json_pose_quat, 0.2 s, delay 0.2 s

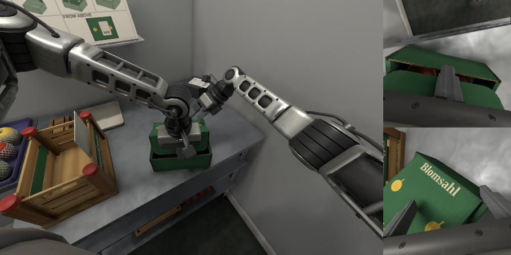R 529 104 115, -20 61 -77, 80 -35 -48, 109. L 366 107 100, 0 0 -100, -32 95 0, 0. Base. Head 13 46. Camera 119 17 497, 68 15 -72, 22 -98 0
{"right": {"position": [0.529, 0.104, 0.115], "rotation": [0.334, -0.819, -0.461, -0.069], "gripper": 0.109}, "left": {"position": [0.366, 0.107, 0.100], "rotation": [0.002, 0.163, -0.987, 0.000], "gripper": 0.000}, "base": [0.000, 0.000, 0.000], "head": [0.220, 0.801]}

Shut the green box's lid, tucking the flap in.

{"right": {"position": [0.530, 0.104, 0.097], "rotation": [0.335, -0.822, -0.456, -0.066], "gripper": 0.108}, "left": {"position": [0.366, 0.107, 0.101], "rotation": [0.001, 0.160, -0.987, 0.000]}}
